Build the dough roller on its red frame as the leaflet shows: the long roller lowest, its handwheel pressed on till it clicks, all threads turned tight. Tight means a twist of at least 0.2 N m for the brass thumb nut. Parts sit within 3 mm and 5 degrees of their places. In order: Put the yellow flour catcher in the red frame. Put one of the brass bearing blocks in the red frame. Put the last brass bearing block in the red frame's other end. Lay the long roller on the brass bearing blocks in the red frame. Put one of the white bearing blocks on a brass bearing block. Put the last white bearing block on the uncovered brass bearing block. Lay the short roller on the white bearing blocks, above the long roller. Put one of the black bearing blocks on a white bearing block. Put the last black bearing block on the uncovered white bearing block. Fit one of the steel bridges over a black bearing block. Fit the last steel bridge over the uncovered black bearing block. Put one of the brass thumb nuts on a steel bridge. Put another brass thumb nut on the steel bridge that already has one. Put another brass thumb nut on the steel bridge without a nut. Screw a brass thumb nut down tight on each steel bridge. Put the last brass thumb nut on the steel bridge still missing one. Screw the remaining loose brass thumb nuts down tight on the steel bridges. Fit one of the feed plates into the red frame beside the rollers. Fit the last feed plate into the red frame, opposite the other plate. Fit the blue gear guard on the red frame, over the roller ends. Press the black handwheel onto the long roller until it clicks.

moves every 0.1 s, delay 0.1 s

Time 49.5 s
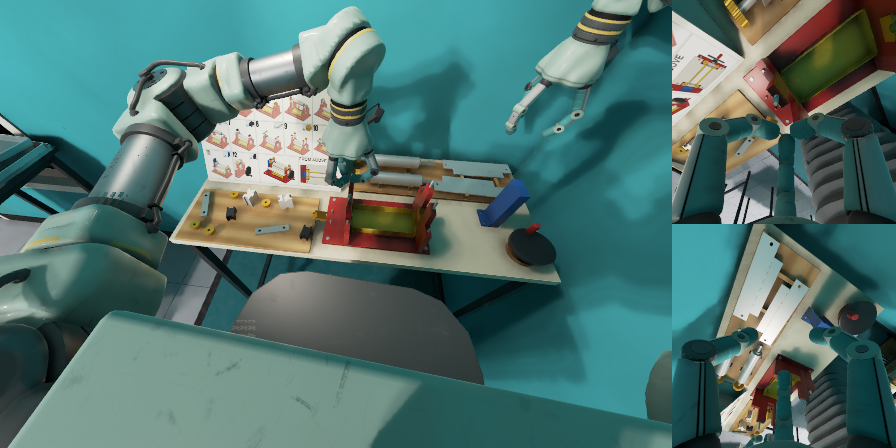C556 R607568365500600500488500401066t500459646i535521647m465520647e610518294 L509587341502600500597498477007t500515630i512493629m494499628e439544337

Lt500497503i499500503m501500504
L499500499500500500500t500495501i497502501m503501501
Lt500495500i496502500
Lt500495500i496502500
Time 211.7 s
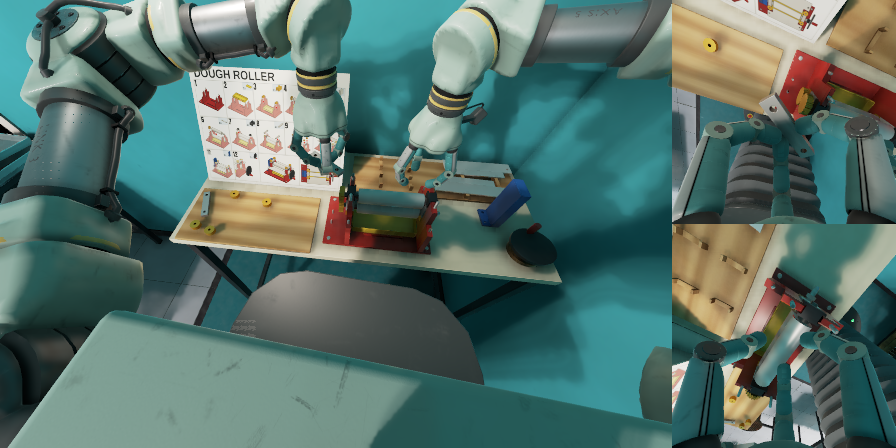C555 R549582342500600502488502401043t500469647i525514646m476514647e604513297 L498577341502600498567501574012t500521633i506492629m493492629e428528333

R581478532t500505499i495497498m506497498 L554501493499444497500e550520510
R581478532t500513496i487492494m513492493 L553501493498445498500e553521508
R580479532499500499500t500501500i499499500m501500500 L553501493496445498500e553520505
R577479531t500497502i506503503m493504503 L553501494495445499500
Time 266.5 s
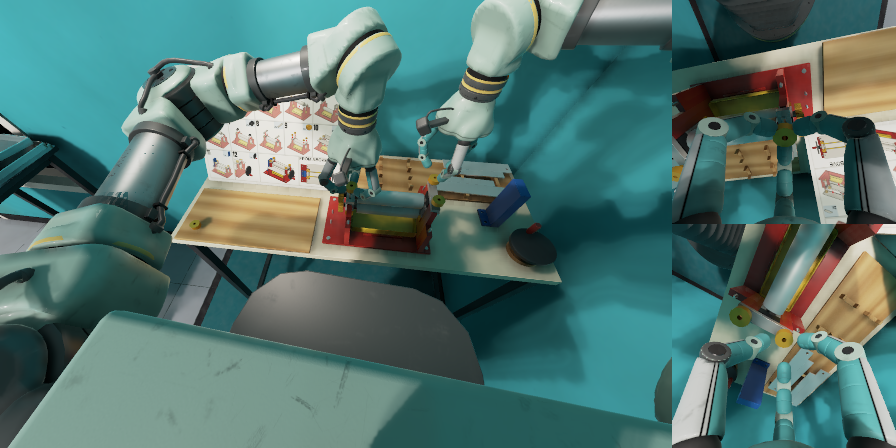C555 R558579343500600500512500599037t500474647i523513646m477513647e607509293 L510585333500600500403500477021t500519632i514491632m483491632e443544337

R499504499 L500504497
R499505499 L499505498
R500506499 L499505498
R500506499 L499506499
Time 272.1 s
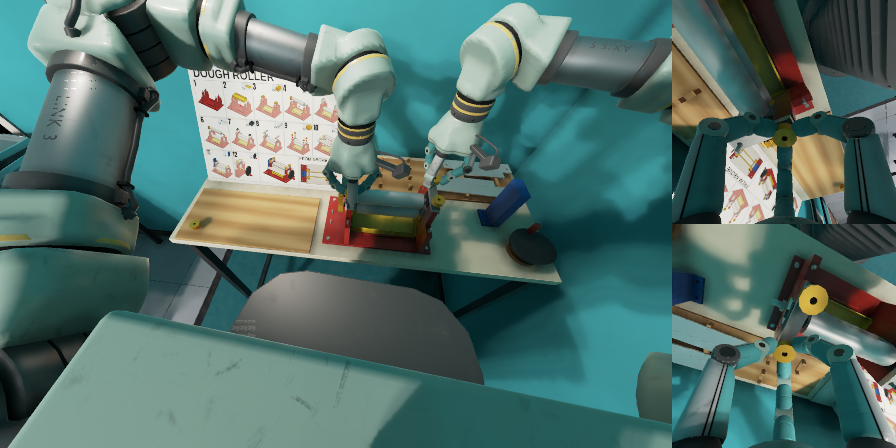C555 R558587343500600500406500534019t500483646i516509646m485509646e611524296 L510590332500600500485500401020t500519631i514492632m484492632e441517332

R499499499500544500500t500506497i492495496m508495496 L499499499500546500500t500497499i495503497m505502498
R499499499500528500500t500499500i499500500m500499500 L499499499500529500500t500500499i499500500m500501500
R499499499500508500500t500498500i501501500m499501500 L499499499500509500500t500501500i501499500m499500500
R499499499500488500500t500498500i502501500m498501500 L499500499500488500500t500503500i502499500m498499500
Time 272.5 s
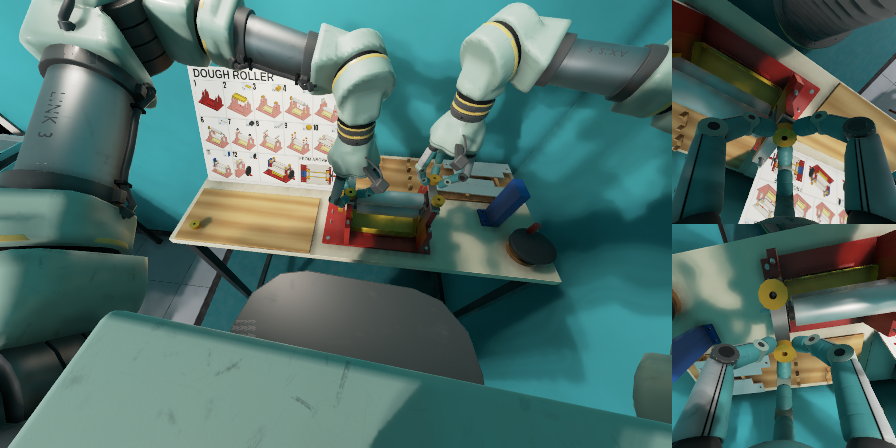C555 R558587343500600500432500574022t500481647i517509647m484509647e611527297 L510590333500600500440500420022t500520632i515491632m483492632e441515331

R499499499500466500500t500497500i503502500m497502500 L499500499500466500500t500503500i502499500m498498500
R499499499500445500500 L499500499500446500500e500511504
R499498499501431500500i501500500 L499499499500431500500t500500499
R499498499501423500500t500499500 L500499499500423500500t500499500
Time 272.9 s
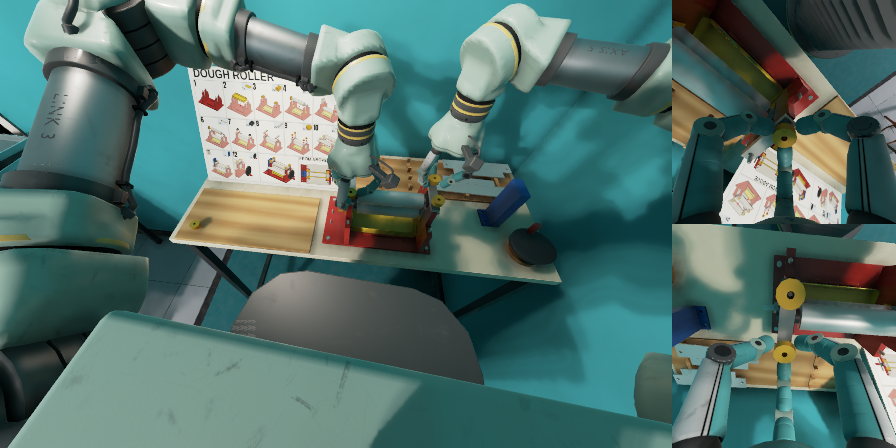C555 R558587343500600500411500545028t500478647i520511647m481511647e611526297 L510590332500600500471500404027t500523632i517490633m481490632e441516332

R499499499500420500500i500501500 L499498499500420500500
R500498499500419500500i500501500m499500500 L500499499500419500500i502499500
R500499499500419500500 L499499499500418500500t500501501m500499500
R499498499500419500500 L499499499501418500500i502499500
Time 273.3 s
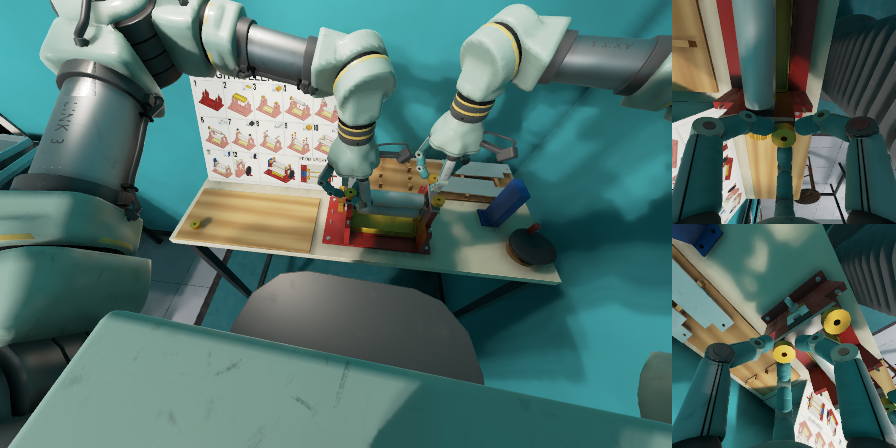C555 R558587343500600500407500463029t500478647i520512647m480511647e610523296 L510590333500600500553500415027t500522632i518489633m480490632e441519333

R499499499500418500500 L499499499501418500500
R499498499501418500500 L500499499501419500500
R499499498501418500500 L500498499501419499500
R499498498501419500500 L500499499500419500500
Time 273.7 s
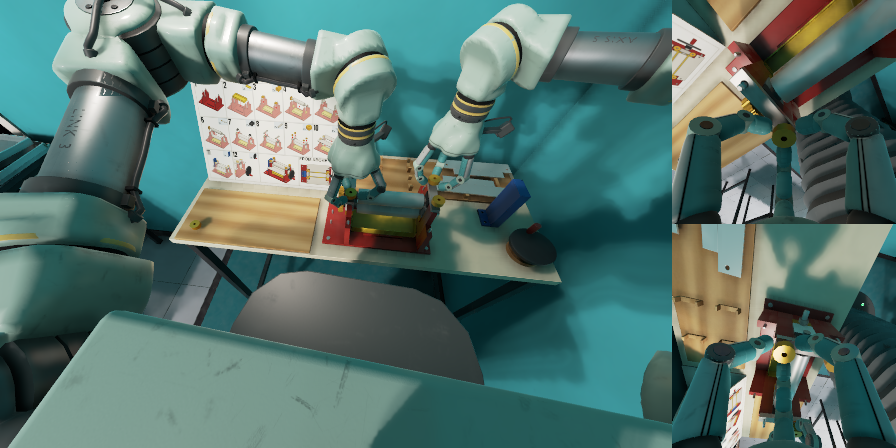C555 R558587343500600500469500405030t500478647i520512647m480511647e610520296 L510590333500600500599500486029t500523632i519488633m481489632e441523334

R500499499500419499500 L499499498500419499500
R499499499500419499500 L499499499500418500500
R499499499500418499500 L499499499500418500500e500520504
R499498499500418500500 L499499499500418500500
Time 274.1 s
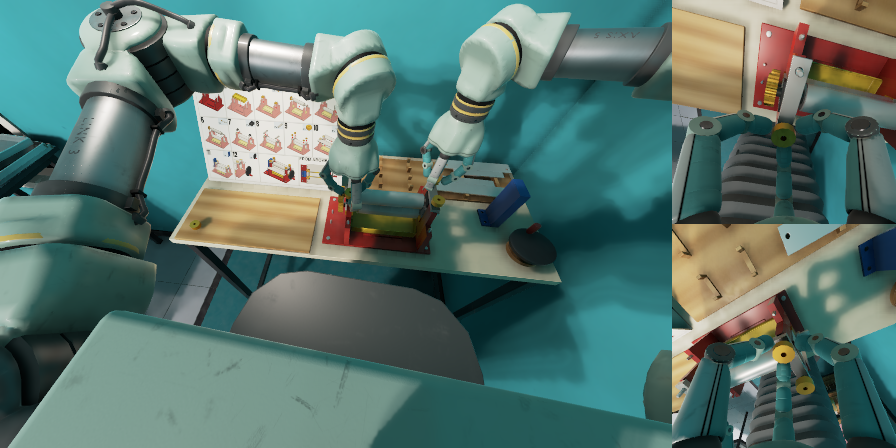C555 R558587343500600500553500415030t500478647i520512647m480511647e609518295 L510590333500600500574500567029t500523632i519488633m481489632e440527335

R500498499500418500500 L500499498500419500500
R500498499500419500500 L500499499500419500500
R500499499500419500500 L500499499500419500500
R499499499500419500500 L500499499500418500500
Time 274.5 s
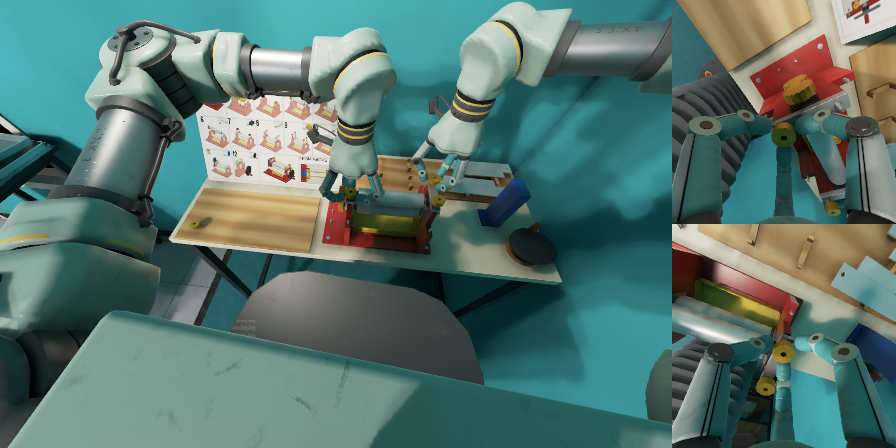C555 R558586343500600500599500486030t500478647i520512647m480511647e608516295 L510590333500600500496500600029t500523632i519488633m481489632e440532336

R499499499500418500500 L499499499500418500500
R500499499500418500500 L499499499500419500500
R500499499500418500500 L499499499500419500500
R500498499500419500500 L500499498500419500500
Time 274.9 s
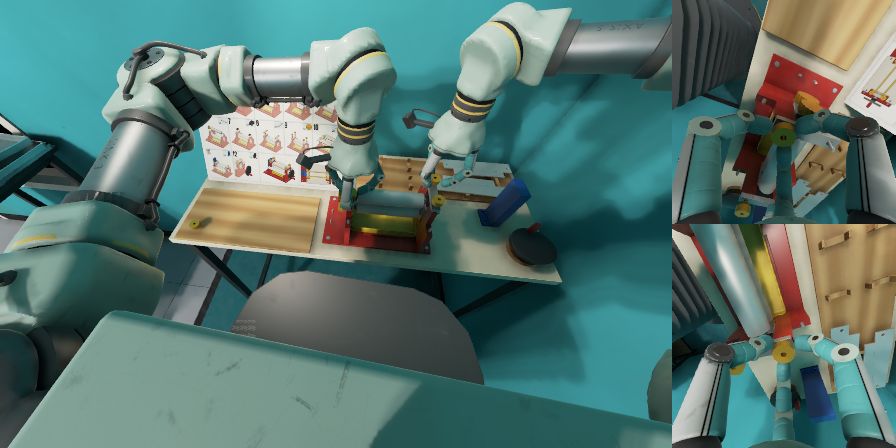C555 R558587343500600500574500567030t500478647i520512647m480511647e608514295 L510590333500600500421500561029t500523632i519488633m481489632e441538337

R499498499500425500500t500505500i496497500m505498500 L500499498500425500500t500495500i496503500m504502500e505524502
R499498499500437500500 L500499499500437500500
R499499498500454500500t500505500i496497500m505498500 L499499499500455500500t500495500i496503500m504502500
Rt500500499i495497500m505497500 L499499499500474500500t500501500i496502500m500501500
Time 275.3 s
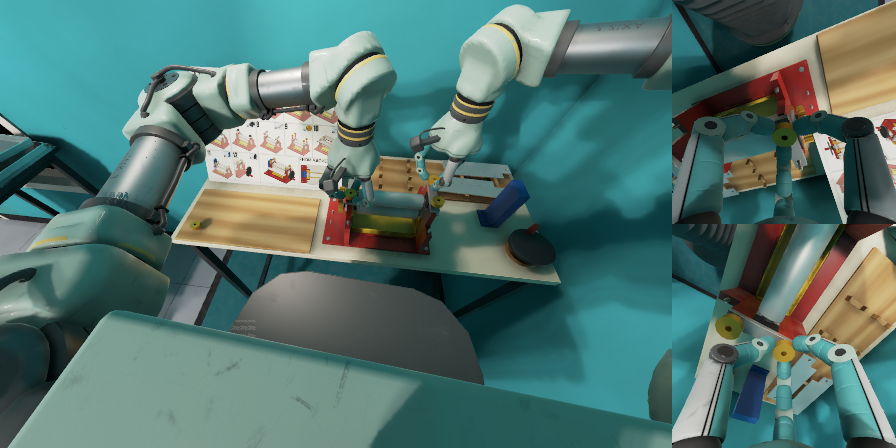C555 R558587343500600500506500600023t500480647i517510647m483510647e608514295 L510591333500600500401500488023t500519633i517491633m483490633e442546337

R500500499500488500500t500503498i497498498m504498498 Lt500499498i497501498m502502498
Rt500508496i491495495m511495494 Lt500496497i493504495m507504496
Rt500513495i486491491m516492491 Lt500494497i493504495m508504495
Rt500509497i488493494m513494494
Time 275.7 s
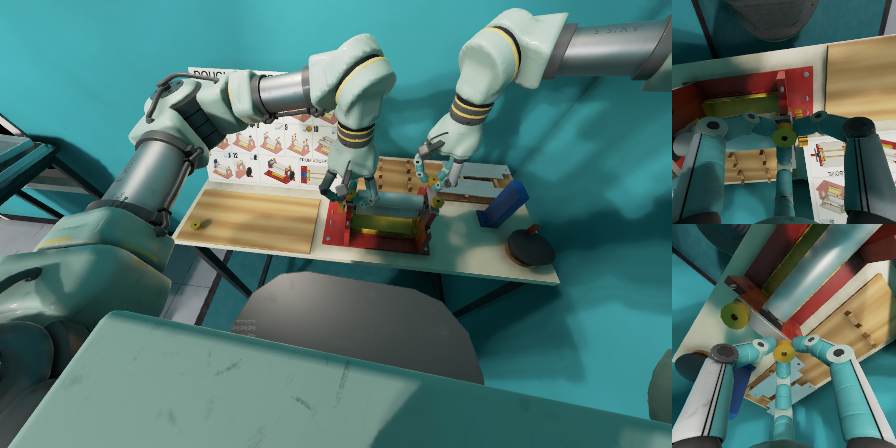C555 R558588343500600500490500599020t500482646i516509646m484508647e607514295 L510591332500600500404500472021t500519632i515492632m484491632e442548337

R499498499500502500500 L500498499501502500500
R499498499500512500500m513495494 L500498499501512500500
R499498499500526500500i489492494 L500498499500525500500t500495497i493504495m507504496
R499499499501545500500 L500499499500545500500i492504495
R499499499501562500500t500509496i487493493m513494493 L499499499500562500500t500494497m508504495
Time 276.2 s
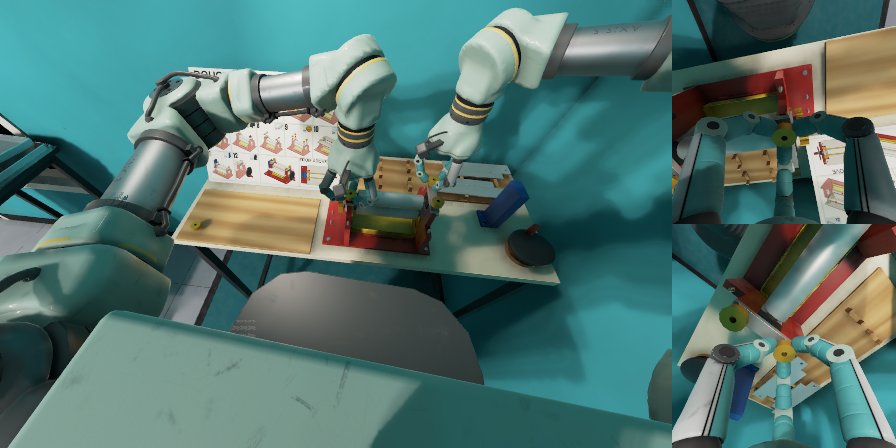C555 R558588343500600500499500600020t500482646i516509646m485508647e608514295 L510591333500600500402500481020t500519632i515492632m484492632e442547337

R499499499500573500500t500511495i485492492m514493492 L499498499500574500500
R499499499500579500500t500512494i483492491m516493491 L499498499500579500500i492505495m509504495
R499498499500580500500t500512494i483491490m517492491 L500498499500580500500t500493496i491506494m510504494
R499498500500581500500 L500499499500580500500
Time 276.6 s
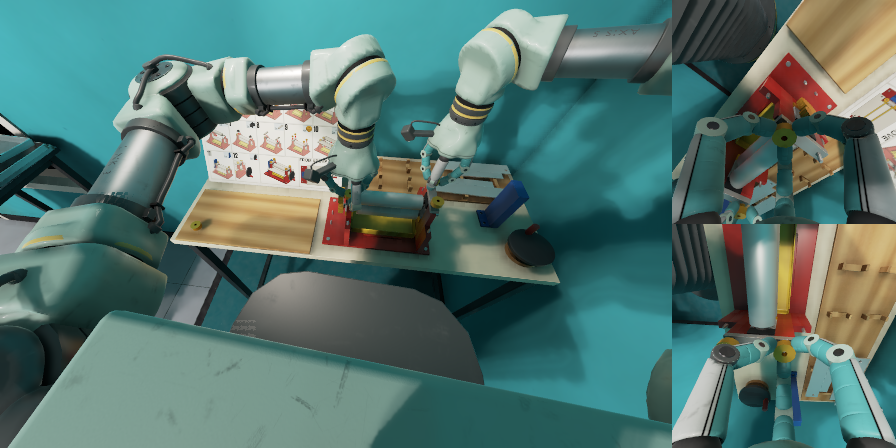C555 R558588343500600500564500577019t500483646i516509646m485508646e608515295 L510591333500600500413500550020t500518632i515491632m484492632e441541337

R499498500500581500500 L500499499500581500500
R500499500500581500500 L499499499500581500500
R500499500500581500500 L499498499500581500500
R500498500501581500500 L499498499500581500500
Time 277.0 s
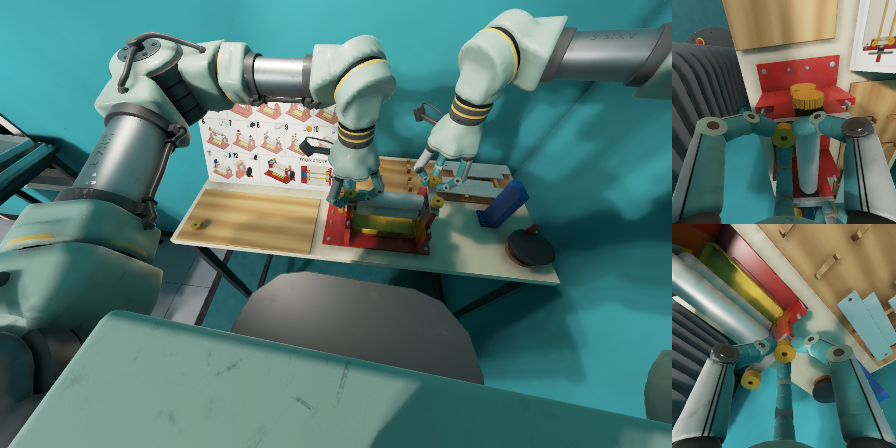C555 R558588343500600500600500501019t500483646i516509646m485509646e609517295 L510591333500600500481500598019t500518632i515491632m485492632e440534336

R500498500500581500500 L500498499500581500500
R500498500500581500500 L500498499500581500500
R500499499500581500500 L500499499500581500500
R500499499500581499500 L500499499500581500500
